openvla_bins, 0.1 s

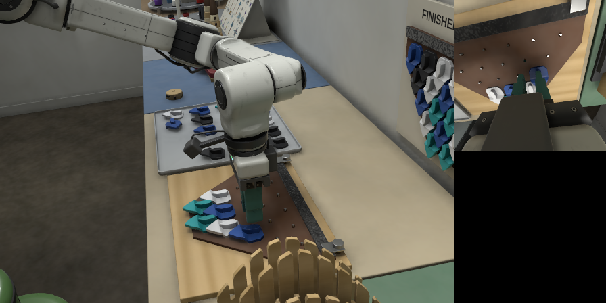R 44 102 799, 10 87 47, 17 45 -87, 23. Base. Camera 1334, -10 -87 -48

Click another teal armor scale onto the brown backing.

127 117 145 128 130 129 62 128 128 128
